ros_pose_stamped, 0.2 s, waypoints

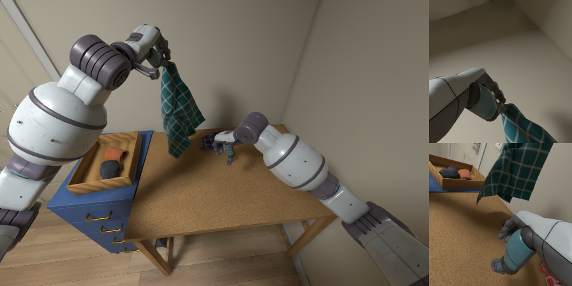R 673 -103 973, 0 -1 -100, 88 48 0, 56, tips 21 20 153, 30 96 155, 6 96 155. L 787 103 1359, 75 -21 -62, -60 18 -78, 0, tips 23 -51 151, 30 -70 154, 6 -67 152. Base. Head -6 41. Camera 165 -8 1508, 75 -8 -66, -10 -99 0
right_pose: {position: {x: 0.6726, y: -0.1029, z: 0.9731}, orientation: {x: 0.508, y: 0.861, z: -0.003, w: 0.002}}
right_gripper: {position: 0.0560}
right_thumb: {thumb_x: 0.0215, thumb_y: 0.0199, thumb_z: 0.1533}
right_index: {index_x: 0.0298, index_y: 0.0962, index_z: 0.1549}
right_middle: {middle_x: 0.0058, middle_y: 0.0964, middle_z: 0.1547}
left_pose: {position: {x: 0.7873, y: 0.1032, z: 1.3585}, orientation: {x: -0.539, y: 0.722, z: -0.344, w: 0.264}}
left_gripper: {position: 0.0000}
left_thumb: {thumb_x: 0.0229, thumb_y: -0.0512, thumb_z: 0.1512}
left_index: {index_x: 0.0304, index_y: -0.0699, index_z: 0.1543}
left_middle: {middle_x: 0.0055, middle_y: -0.0667, middle_z: 0.1524}
base: {forward: 0.0000, left: 0.0000, turn_left: 0.000}
head: {pan: -0.101, tilt: 0.720}

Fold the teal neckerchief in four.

right_pose: {position: {x: 0.6726, y: -0.1023, z: 0.9730}, orientation: {x: 0.507, y: 0.862, z: -0.003, w: 0.001}}
right_gripper: {position: 0.0571}
right_thumb: {thumb_x: 0.0213, thumb_y: 0.0192, thumb_z: 0.1533}
right_middle: {middle_x: 0.0057, middle_y: 0.0977, middle_z: 0.1547}
left_pose: {position: {x: 0.7873, y: 0.1032, z: 1.3587}, orientation: {x: -0.543, y: 0.723, z: -0.339, w: 0.259}}
left_thumb: {thumb_x: 0.0237, thumb_y: -0.0701, thumb_z: 0.1432}
left_index: {index_x: 0.0293, index_y: -0.0531, index_z: 0.1472}
left_middle: {middle_x: 0.0059, middle_y: -0.0632, middle_z: 0.1507}
base: {forward: -0.0001, left: 0.0000, turn_left: 0.000}
